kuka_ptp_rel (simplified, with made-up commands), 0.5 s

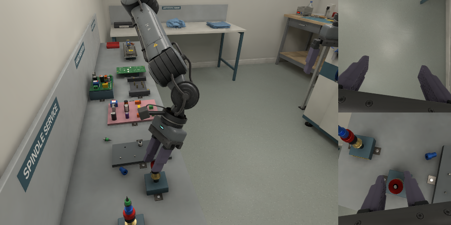R joints 18 48 -33 67 -42 -57 -39, 457 -567 1000, 11 -47 -87, -98 -20 -2, 36. L joints 91 1 -109 76 -70 6 -49, 494 -31 1205, 0 -2 -100, -57 -82 2, 94. Torso joints 741. Base. Camera 872 -699 1436, -78 33 -53, 39 92 1

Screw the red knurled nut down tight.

R: PTP_REL {A1 0.49, A2 8.17, A3 -7.29, A4 2.06, A5 1.00, A6 22.50, A7 -22.49}
